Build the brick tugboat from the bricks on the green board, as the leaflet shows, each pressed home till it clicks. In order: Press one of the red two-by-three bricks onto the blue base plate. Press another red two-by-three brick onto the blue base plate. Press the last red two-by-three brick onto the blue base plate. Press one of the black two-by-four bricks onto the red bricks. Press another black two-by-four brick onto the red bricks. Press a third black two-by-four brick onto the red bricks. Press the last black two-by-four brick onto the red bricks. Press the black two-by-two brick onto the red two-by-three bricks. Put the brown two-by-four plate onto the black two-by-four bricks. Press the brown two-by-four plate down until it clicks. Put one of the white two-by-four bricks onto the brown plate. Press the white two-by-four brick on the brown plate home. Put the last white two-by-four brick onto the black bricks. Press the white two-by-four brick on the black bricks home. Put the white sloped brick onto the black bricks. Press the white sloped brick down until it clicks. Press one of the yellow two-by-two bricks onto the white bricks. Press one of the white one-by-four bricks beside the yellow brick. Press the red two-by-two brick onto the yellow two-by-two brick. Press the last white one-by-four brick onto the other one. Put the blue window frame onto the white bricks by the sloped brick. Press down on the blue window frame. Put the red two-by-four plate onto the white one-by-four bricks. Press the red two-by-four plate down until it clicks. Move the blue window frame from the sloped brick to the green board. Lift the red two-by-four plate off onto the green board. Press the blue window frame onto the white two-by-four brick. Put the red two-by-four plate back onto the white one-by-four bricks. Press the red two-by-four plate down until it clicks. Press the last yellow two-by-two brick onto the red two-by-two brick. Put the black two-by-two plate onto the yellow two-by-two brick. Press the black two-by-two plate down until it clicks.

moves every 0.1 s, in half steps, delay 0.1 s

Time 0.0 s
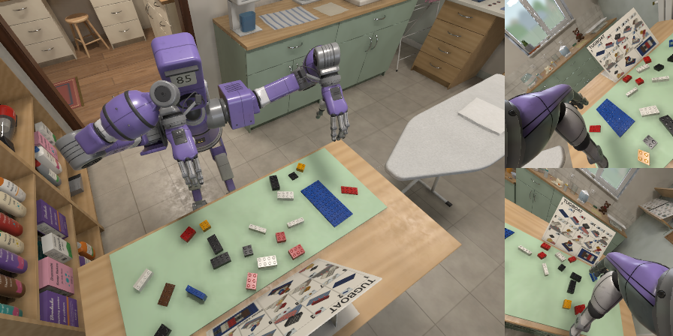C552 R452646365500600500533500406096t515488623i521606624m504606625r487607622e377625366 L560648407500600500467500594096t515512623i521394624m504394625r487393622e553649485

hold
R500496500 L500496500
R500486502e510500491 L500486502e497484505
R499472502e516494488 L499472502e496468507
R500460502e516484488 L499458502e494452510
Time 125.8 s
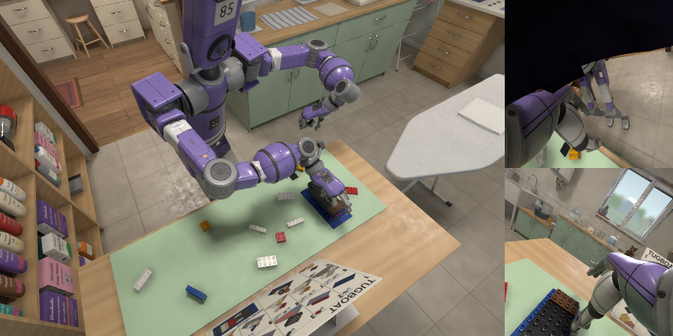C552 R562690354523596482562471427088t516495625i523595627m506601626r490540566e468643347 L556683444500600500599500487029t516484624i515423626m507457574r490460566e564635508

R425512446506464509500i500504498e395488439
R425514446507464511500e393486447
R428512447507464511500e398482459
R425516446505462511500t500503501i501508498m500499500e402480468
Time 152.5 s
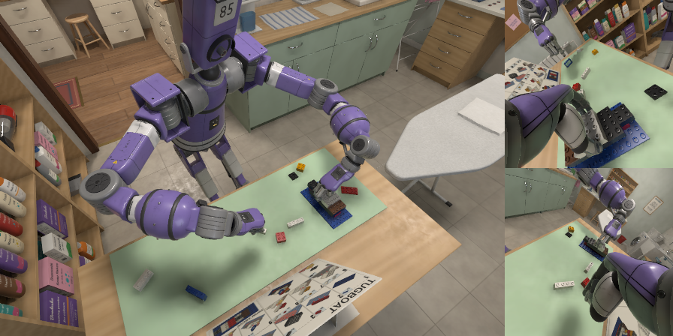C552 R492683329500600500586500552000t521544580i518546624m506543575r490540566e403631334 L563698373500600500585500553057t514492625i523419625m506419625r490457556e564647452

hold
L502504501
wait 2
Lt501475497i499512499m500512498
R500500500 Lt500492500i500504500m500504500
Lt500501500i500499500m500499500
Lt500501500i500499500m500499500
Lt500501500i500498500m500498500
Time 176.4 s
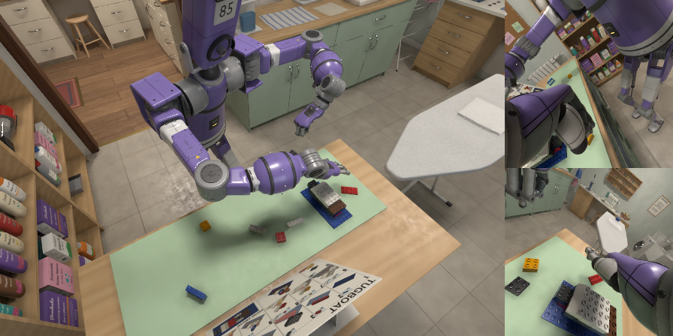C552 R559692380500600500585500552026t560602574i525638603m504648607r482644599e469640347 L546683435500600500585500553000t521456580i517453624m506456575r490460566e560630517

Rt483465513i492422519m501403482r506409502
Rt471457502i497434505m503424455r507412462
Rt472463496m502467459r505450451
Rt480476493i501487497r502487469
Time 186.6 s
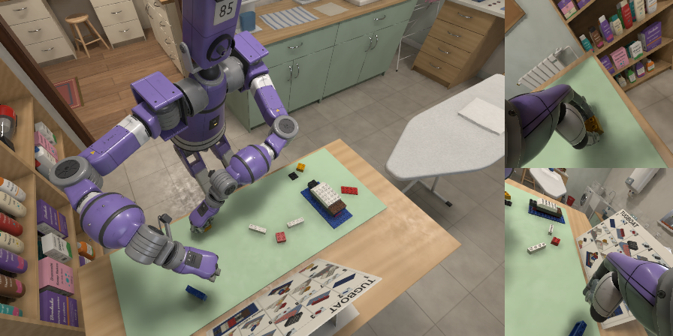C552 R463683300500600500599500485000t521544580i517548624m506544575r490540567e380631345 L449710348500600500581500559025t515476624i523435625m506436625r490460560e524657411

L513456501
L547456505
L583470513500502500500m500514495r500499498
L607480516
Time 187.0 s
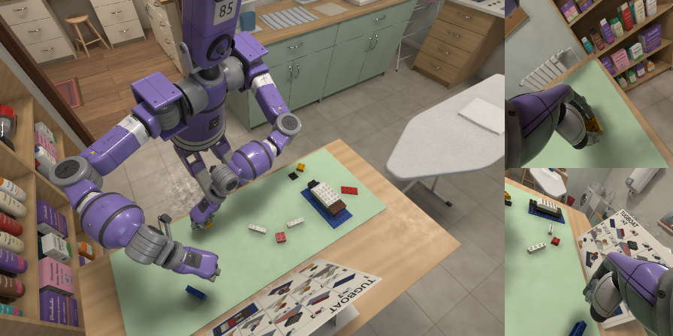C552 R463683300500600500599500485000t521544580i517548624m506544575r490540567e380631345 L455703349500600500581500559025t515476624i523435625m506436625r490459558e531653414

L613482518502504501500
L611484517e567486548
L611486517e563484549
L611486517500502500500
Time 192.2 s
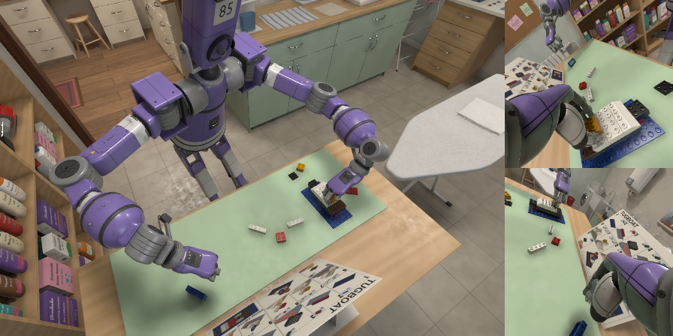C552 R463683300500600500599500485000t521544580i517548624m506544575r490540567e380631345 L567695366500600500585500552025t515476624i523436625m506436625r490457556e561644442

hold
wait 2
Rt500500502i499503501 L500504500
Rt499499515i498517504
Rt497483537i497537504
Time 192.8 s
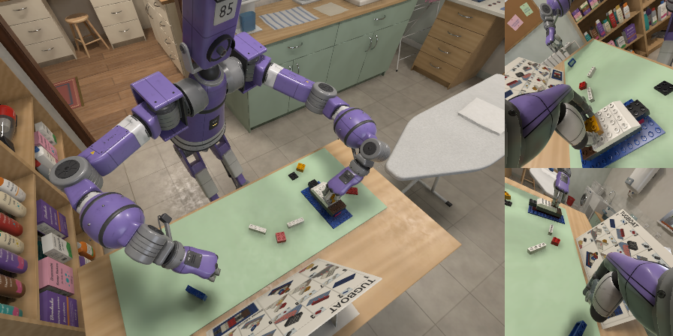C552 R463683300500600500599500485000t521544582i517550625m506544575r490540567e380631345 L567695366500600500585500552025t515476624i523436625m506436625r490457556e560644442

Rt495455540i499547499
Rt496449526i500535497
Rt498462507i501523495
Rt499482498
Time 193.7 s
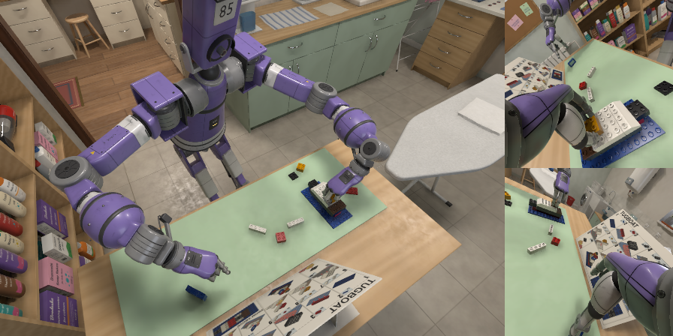C552 R463683300500600500599500485070t515488623i516602625m506544575r490540567e380631345 L567695366500600500585500552025t515476624i523436625m506436625r490457556e560644442

R532488521500494500500 L500502500t501500500i500501500m500501500
R556498538498488500500t500506501 Lt500501500i500499500m500499500
R574516550500484500500t500507502i499500500m500500499r500500499 L502500500t500501500i500498500m500498500
R586524560500482500500t500503500i500506498 L502498500t500501500i500498500m500498500
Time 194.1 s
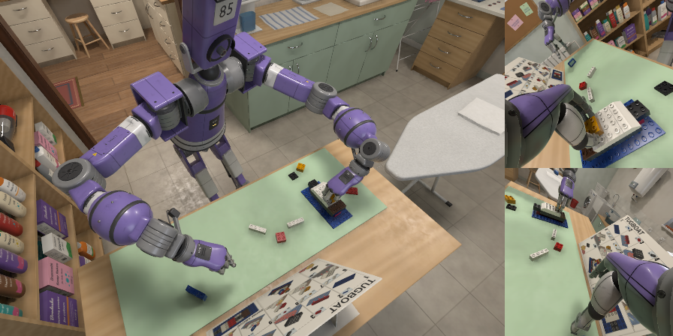C552 R473683307500600500600500492059t515495625i515594627m506544574r490540566e384632342 L567695366500600500585500552030t515479624i524434626m506434625r490457556e560644442

R591526561500480500500t500504501i500503500 L500494500t500502500i500497500m500497500
R591526563500480500500t500512501i500493501m500500498r500500498e559516474 L500476500t500507500i500491500m500491500r500501504
R589526563500482500500t500521501i500482502m500500497r500500497e566512474 L500456508t500511500i500486500m500486500r500501505
R589526561500482500500t500496499i500504499m500500501r500500501e571516477 L494450536t500508500i500488500m500488500r500501505
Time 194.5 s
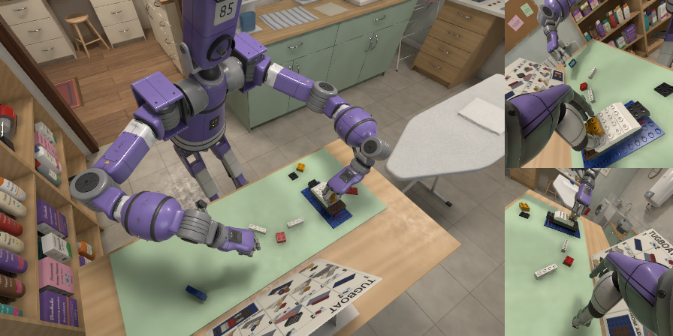C552 R491688320500600500600500505043t515507626i515588628m506544572r490540564e397635337 L567690367500600500585500552045t515485624i524425626m507425625r490458559e561642443

R589528561500480500500t500488498e575516478 L488464571t500504500r500501505
R589526561500480498500 L486476596r500501504
R591524563500482498500 L484486607r500501504
R589524561500482498500 L483488609t500499500e520496617
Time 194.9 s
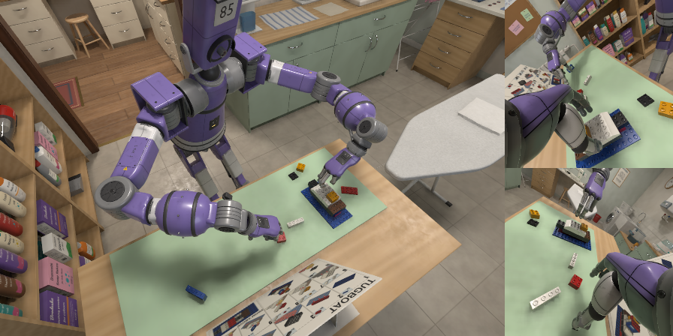C552 R510693332500600500598500519060t515496624i515598626m506544574r490540566e413639333 L564684384501600500585500552056t515489624i524418626m507418625r490459565e568642463

R589528561500482500500 L483490609
R584526558500482500500 L483490609
R579524555500482500500 L483492609
R564518544500486498500 L482492607
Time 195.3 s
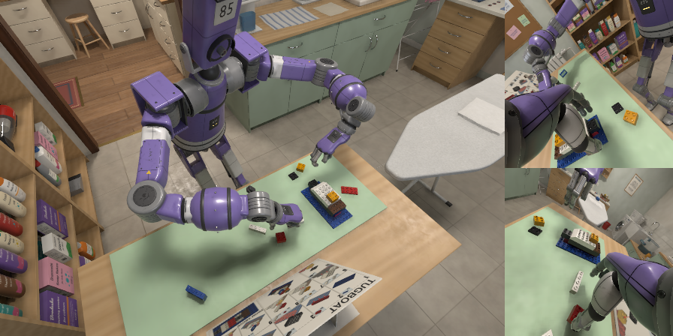C552 R527699345499600500595501532060t515496624i515598626m506544574r490540566e432644333 L561682406501600500585500552055t515489624i524418626m507418625r490459566e569641487

R547512532500490498500 L484492596
R525506517 L489502573
L491514547
L497514521
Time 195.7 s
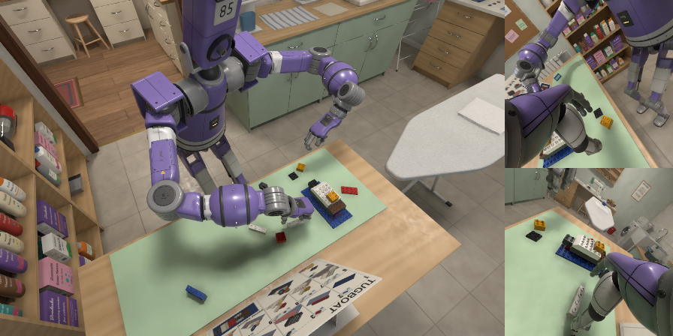C552 R533700349500600500593500536060t515496624i515598626m506544574r490540566e438645335 L558682421500600500585500552055t515489624i524418626m507418625r490459566e566639502

L498506509
hold
L500500500
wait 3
R500522500t500503500i500499500
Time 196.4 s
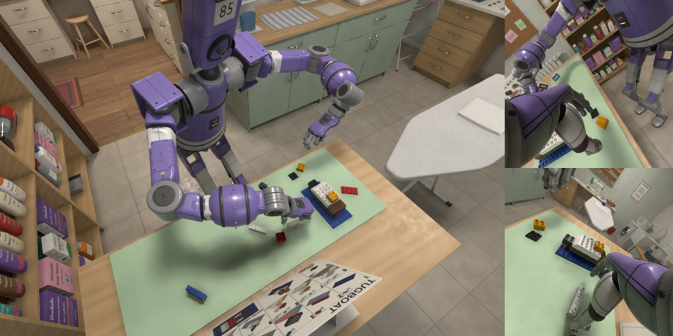C552 R533700349500600500593500536060t515496624i515598626m506544574r490540566e438645335 L558683422500600500585500552055t515489624i524418626m507418625r490459566e566639503

R500542500t500505500i500496500e503512503
R500552502t500505500
R500544500500502500500t500505500i500497499
R498528500t500505500i500497499
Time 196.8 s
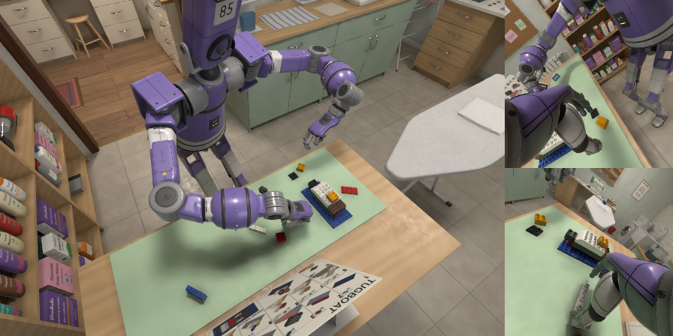C552 R533708349500600500593500536053t515501624i515594626m506544574r490540566e439649336 L558683422500600500585500552055t515489624i524418626m507418625r490459566e566639503

Rt500505500i500496500
R500502500t500505500i500494500
Rt500505500i500494500
Rt500504500i500495500
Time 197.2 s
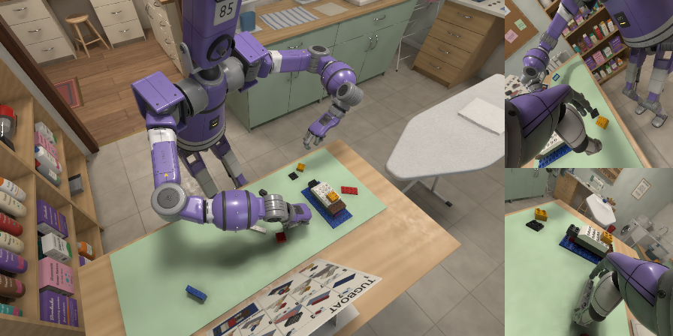C552 R533710349500600500594500535044t515507624i515588625m506544574r490540566e439649336 L558683422500600500585500552055t515489624i524418626m507418625r490459566e566639503

Rt500504500i500494500
Rt500504500
Rt500505500i500494500
Rt501517499i501484499m500500497r500500497
Rt501529496i502473496
Rt502531495i503470495m500500497r500500497
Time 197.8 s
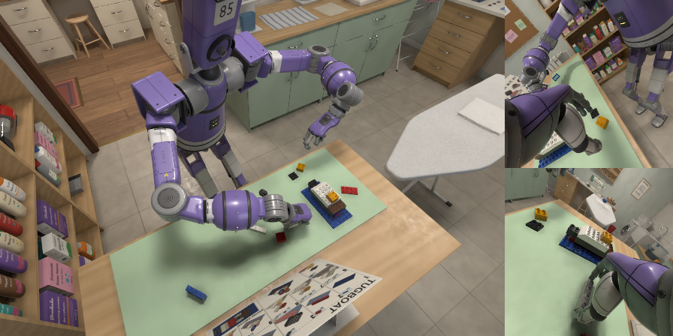C552 R533710349500600500594500535038t515510625i515583625m506544573r490540564e439649336 L558683422500600500585500552055t515489624i524418626m507418625r490459566e566639503

Rt502532494i503469494m500500497r500500497
Rm500500497r500500497
Rm500500497r500500497
R500496500m500500497r500501497
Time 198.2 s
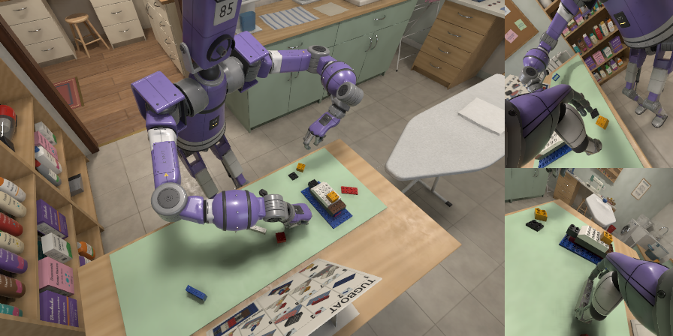C552 R533710349500600500594500535037t515511625i516583625m506544569r490540561e439649336 L558683422500600500585500552055t515489624i524418626m507418625r490459566e566639503

R500478502
R505452505500498500500m501500497r500501497
R523432517500496500500
R542420529500494500500m500500497r500501498
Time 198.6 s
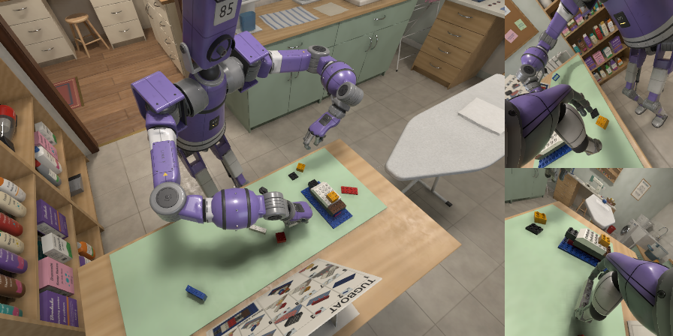C552 R534704350500600500593500536037t515511625i516583625m506544565r490541557e440646335 L558683422500600500585500552055t515489624i524418626m507418625r490459566e566639503

R555416542500490502500e560458508
R563418547500490502500
R571430555500488500500
R578450560500488500500
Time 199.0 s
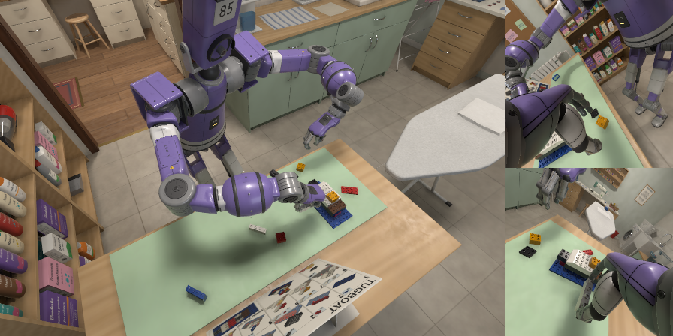C552 R545688358499600500591501542037t515511625i516583625m506544563r490542556e454638338 L558683422500600500585500552055t515489624i524418626m507418625r490459566e566639503

R580478561500488500500
R577500558500488498500t504531494m500501500r500501500
R556522544500490498500e556506538
R533530527
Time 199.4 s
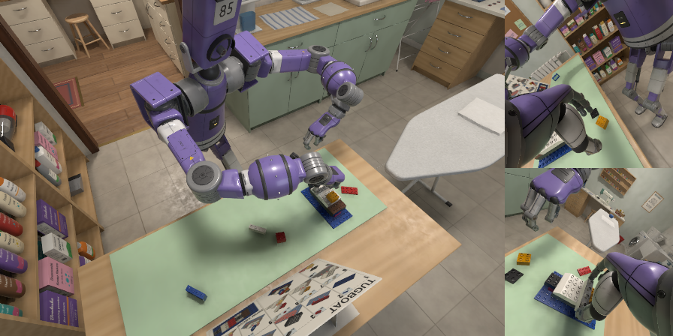C552 R561684370500600500587500550038t516511625i516583625m506545563r490543556e470638347 L558683422500600500585500552055t515489624i524418626m507418625r490459566e566639503

R513522509
hold
hold
hold
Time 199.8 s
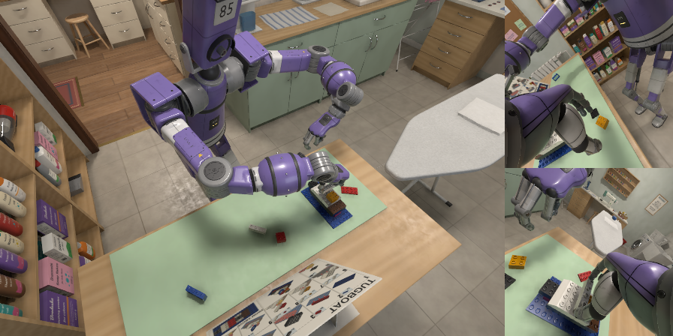C552 R564688372500600500586500551038t516511625i516583625m506545563r490543556e471639349 L558683422500600500585500552055t515489624i524418626m507418625r490459566e566639503

hold
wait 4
R501506496500498500500
R501514494
R499522494
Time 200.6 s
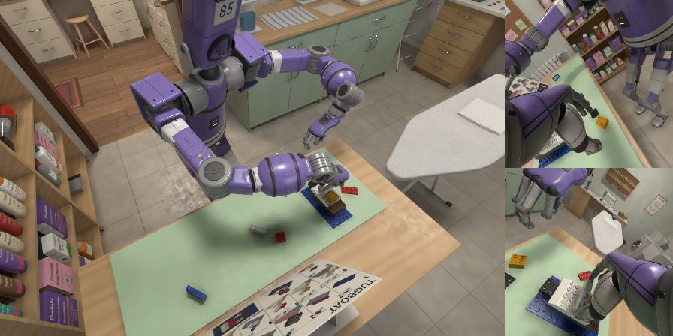C552 R564689372500600500586500551038t516511625i516583625m506545563r490543556e471640349 L558683422500600500585500552055t515489624i524418626m507418625r490459566e566639503

R499526496
R501524496
R503516495
R501508498
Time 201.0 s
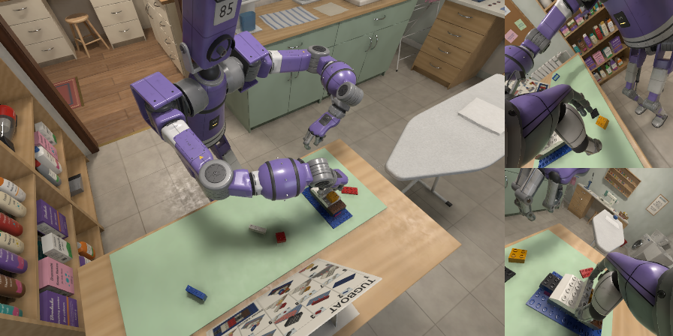C552 R564693371500600500586500551038t517511625i516583625m506545563r490543556e471642349 L558683422500600500585500552055t515489624i524418626m507418625r490459566e566639503

R500504500
R503504503
R507504504t501531494
R507504504
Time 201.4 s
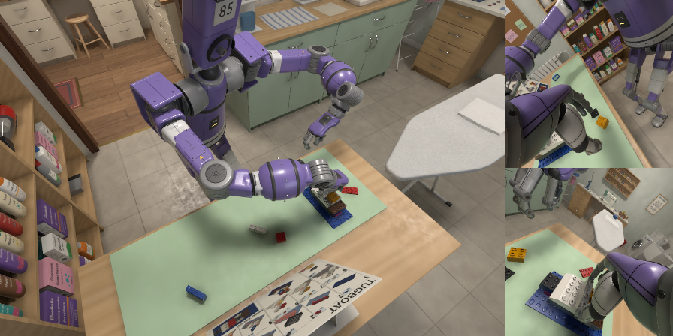C552 R565693371500600500586500551038t516511625i516583625m506545563r490543556e472643350 L558683422500600500585500552055t515489624i524418626m507418625r490459566e566639503

hold
R500502500
R496504499
R496508499
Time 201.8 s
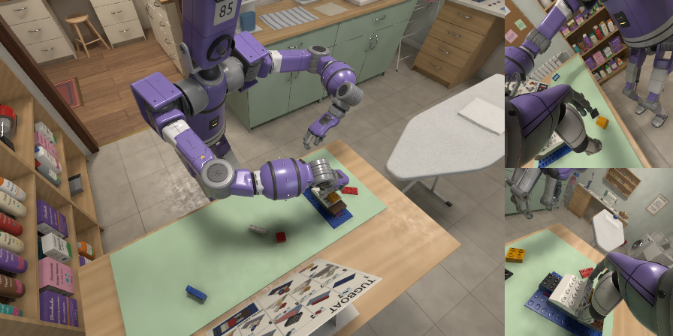C552 R565694371500600500586500551038t516511625i516583625m506545563r490543556e472643350 L558683422500600500585500552055t515489624i524418626m507418625r490459566e566639503

R498516499
R498522499
R498526499
R498522499
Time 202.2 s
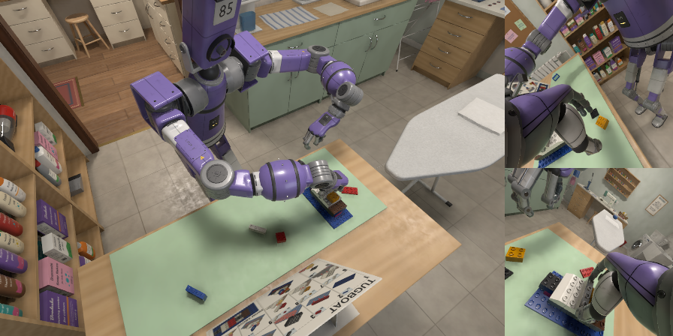C552 R565695371501600500586499551038t516511625i516583625m506545563r490543556e472644350 L558683422500600500585500552055t515489624i524418626m507418625r490459566e566639503

hold
R498514499
R498506499
R500506498
R498506499
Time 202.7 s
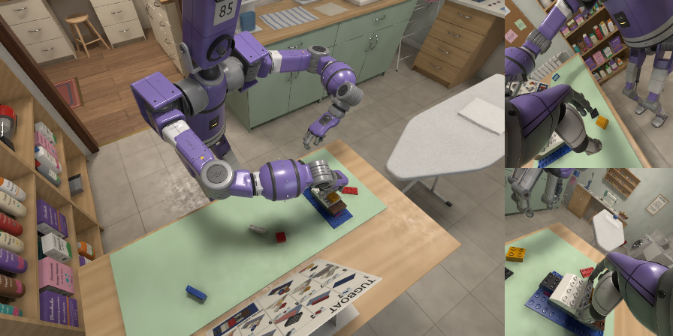C552 R565695371500600500586500551038t516511625i516583625m506545563r490543556e472644350 L558683422500600500585500552055t515489624i524418626m507418625r490459566e566639503

R498506499
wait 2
Rt501516498i501484498
R500504498t500501500i500500501
Rt500499500i500501500
R500502500t500498500i500501500
R500500500t500498500i500501500
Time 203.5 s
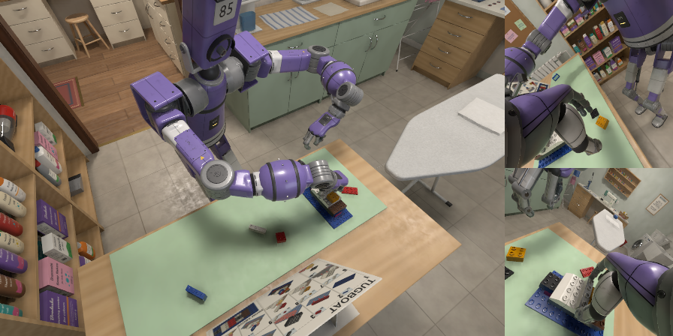C552 R565695371500600500586500551041t516509625i516586625m506545563r490543556e472644350 L558683422500600500585500552055t515489624i524418626m507418625r490459566e566639503

R500494500t500497500i500502500
R498474499t500491500i500508500m500499504r500498504
R491456496500502500500t500487500i500512500m500500506r500499505
R463452484500508500500i500509500m500500506r500499505e461468466
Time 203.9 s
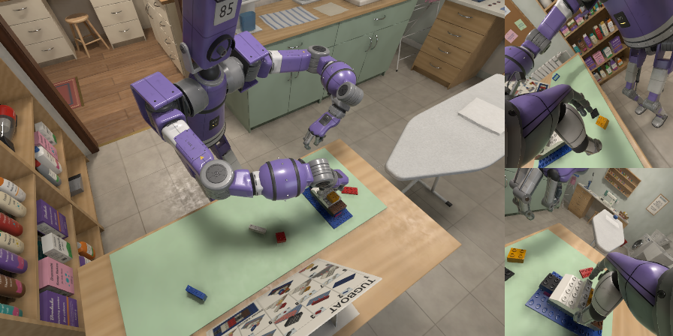C552 R564690371500600500586500551054t516501625i515595626m506544567r490542559e471641349 L558683422500600500585500552055t515489624i524418626m507418625r490459566e566639503

R433466469500516500500t500495500m500500506r500499505e428474447
R410480458500522500500t499499500m500499505r500499505e404480441
R401492456502524501500m500499504r500499504e395490447
R399494454502524501500e391490456
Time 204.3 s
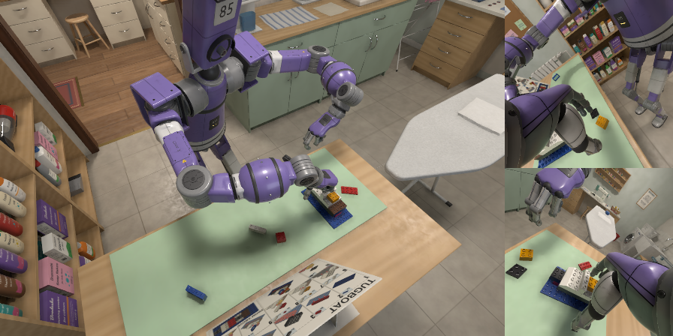C552 R548685363500600500592500539060t515496625i515599626m506544573r490541565e454637338 L558683422500600500585500552055t515489624i524418626m507418625r490459566e566639503

R396496453500524502500 L500500498
R399494454500524500500 L492492485500494500500
R397494455500524502500 L486488468500488500500e506494484
R399496454500524502500 L474496442500476500500
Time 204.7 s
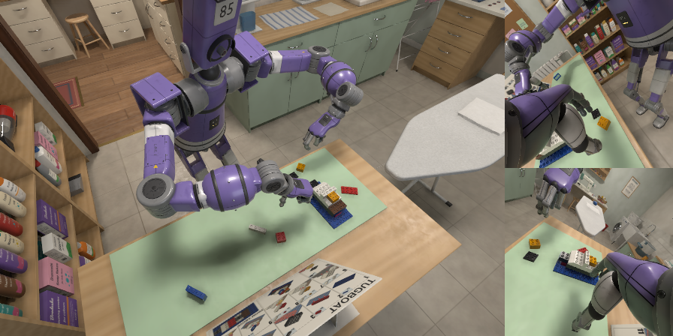C552 R526684354500600500598500522060t515496625i515599626m506543574r490540566e430636332 L557681419500600500583500556055t515489624i524418626m507418625r490459566e566639501

R399496454500524502500 L465512420500468500500
R399496454500524502500e391486507 L457522407500464500500
R399494454500524502500e391484516 L454524402500462498500
R399494454500524500500e391484524 L454524402498462499500
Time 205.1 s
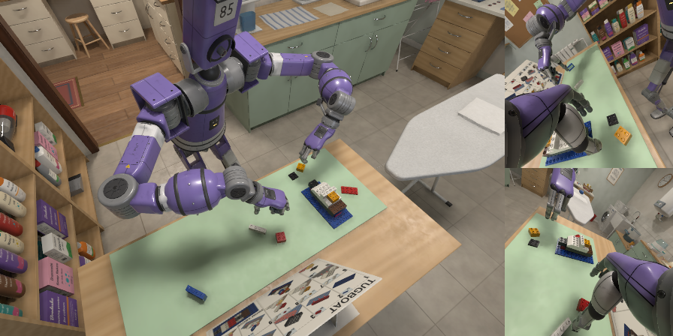C552 R506683345500600500600500505060t515496625i515599626m506543574r490540566e408633333 L549685402500600501567499574055t515489624i524418626m507418625r490459566e569641490

R397496455500524500500 L454524400498460499500
R399496454500524502500 L454524402498460500500
R399494454500524502500 L454522400498460500500
R401496454500524502500 L456522402498462499500
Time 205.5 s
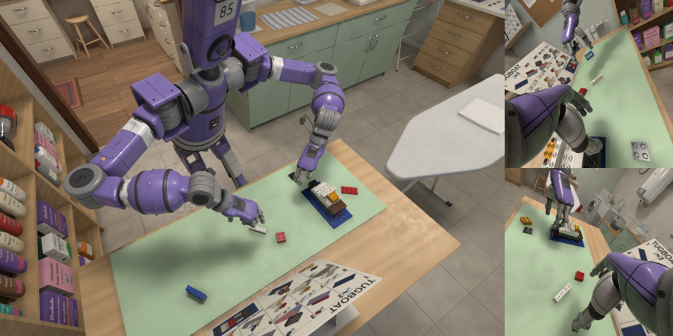C552 R485682335500600500599500487060t515496625i515599626m506543574r490540566e386631341 L539689382499600501545500589055t515489624i524418626m507418625r490459566e569645474

R399496456502524500500 L456524402498462499500e484514407
R399494456500524500500 L454524400498460499500e477514403
R410496460500520502500 L454524402500460500500
R431506467500516502500 L454524400500460500500
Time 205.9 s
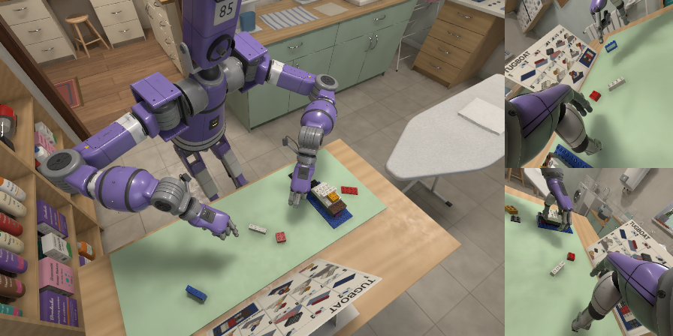C552 R465681327500600500596500471060t515496625i515599626m506543574r490540566e370628353 L530694362499600501519499598055t515489624i524418626m507418625r490459566e564648454

R456516480500510500500 L456524402498460499500
R479514491 L459524405498462499500
R493506497500502500500 L460522411498464499500
L469518429500472498500
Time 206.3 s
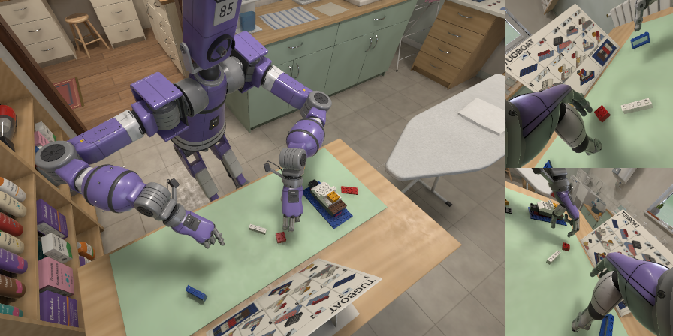C552 R459683324500600500594500467060t515496625i515599626m506543574r490540566e366628357 L522699342499600501493499600055t515489624i524418626m507418625r490459566e553653435

L475514448500480498500e459502448
L488508474498488499500
hold
hold
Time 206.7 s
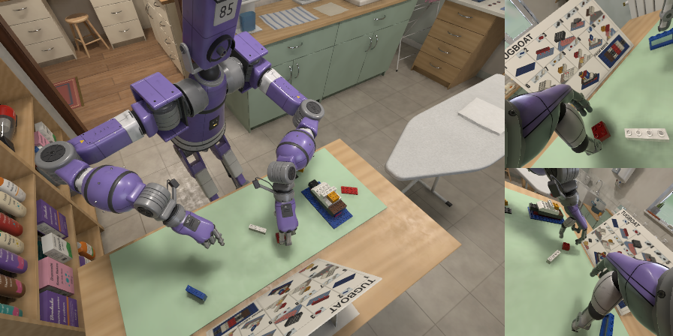C552 R459683324500600500594500467060t515496625i515599626m506543574r490540566e366628356 L518700335500600500483500599055t515489624i524418626m507418625r490459566e548653428

L502500500500500500500
hold
hold
hold
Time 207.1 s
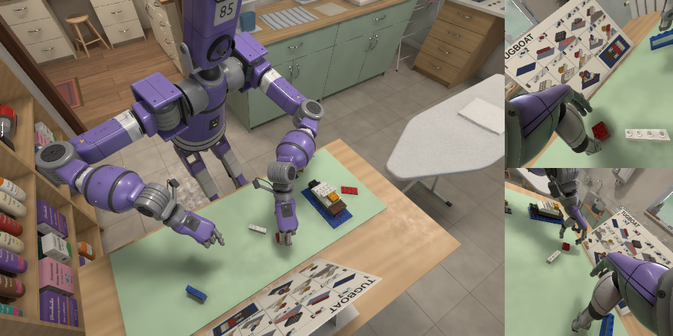C552 R459683324500600500594500467060t515496625i515599626m506543574r490540566e366628356 L519700335500600500483500599055t515489624i524418626m507418625r490459566e548653428

L500520500t500497500i500503500m500503500
L500540498500498500500t500495500i500505500m500505500
L498552500t500495500i500505500m500505500
L500546500t500496500i500505500m500505500
L500528500t500496500i500505500m500505500
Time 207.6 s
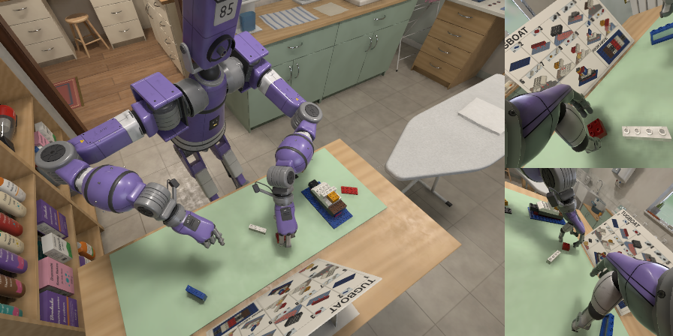C552 R459683324500600500594500467060t515496625i515599626m506543574r490540566e366628356 L518708335500600500482500598046t515484624i524423626m506423625r490459566e546658428

L500510500t500496500i500506500m500505500
Lt500496500i500506500m500505500
Lt500496500i500506500m500505500
Lt500496500i500506500m500505500
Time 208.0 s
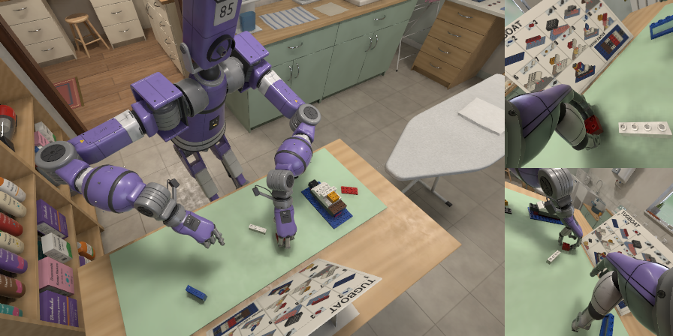C552 R459683324500600500594500467060t515496625i515599626m506543574r490540566e366628356 L518710335500600500482500598034t515479624i524430626m506429625r490459566e546658428

Lt500496500i500506500m500505500
Lt499500500i500504500m500505500
Lt500498499i500502499m500501499
Lt501486497i499506498m500505498r500500498
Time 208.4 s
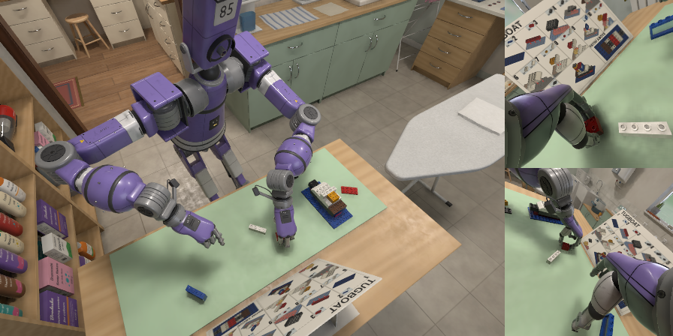C552 R459683324500600500594500467060t515496625i515599626m506543574r490540566e366628356 L518710335500600500482500598029t515479625i524435626m506434626r490459566e546658428

Lt503474493i498511496m499509496r500500497
Lt503468490i498515495m499513495
Lt503470490m499513494r500500497
Li498516495m500514494r500500497
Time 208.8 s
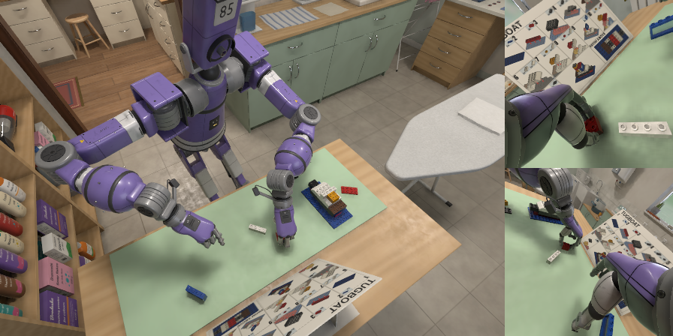C552 R459683324500600500594500467060t515496625i515599626m506543574r490540566e366628356 L518710335500600500482500598026t515476624i524435625m506434625r490459563e546658428

hold
L500498500r500499497
L502480501
L505458503500504500500
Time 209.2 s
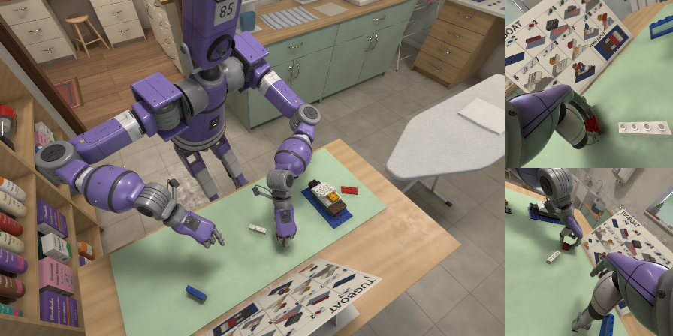C552 R459683324500600500594500467060t515496625i515599626m506543574r490540566e366628356 L518710335500600500482500598025t515476624i524435626m507434625r490459560e546658428

L522450513500516500500r500499497e528466516
L539458524500526500500
L553464531500534500500
L553470535500538500500
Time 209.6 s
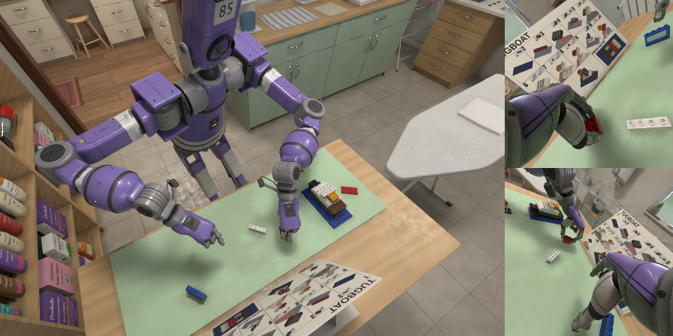C552 R459683324500600500594500467060t515496625i515599626m506543574r490540566e366627356 L524701338500600500495500600025t515476624i524435626m507434625r490458556e553652434

L555470534500538500500
L553472535502536501500
L553472535502538501500
L553472533500538500500
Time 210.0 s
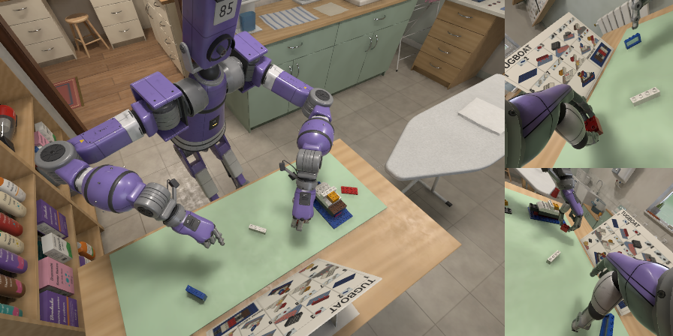C552 R459683324500600500594500467060t515496625i515599626m506543574r490540566e366627356 L535695346500600500521500598025t515476624i524435626m507434625r490458556e559648442

L553472533500538500500
L555472534500536500500
L555472534502538500500
L553472535502538500500
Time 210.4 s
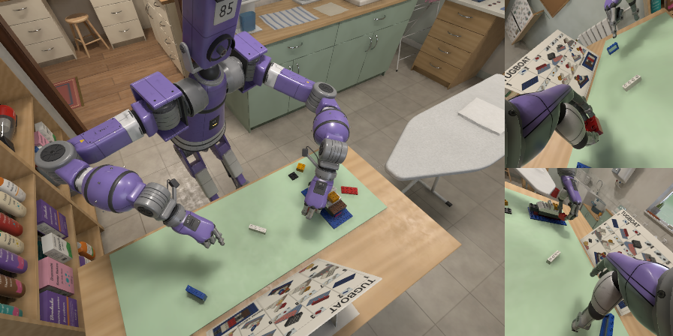C552 R459683324500600500594500467060t515496625i515599626m506543574r490540566e366627356 L546689353500600499546500589025t515476624i524435626m507434625r490458556e562646447

L553472535500538500500
L555472534500538500500
L555472532502538500500t504470490r500499499
L553474533502538500500
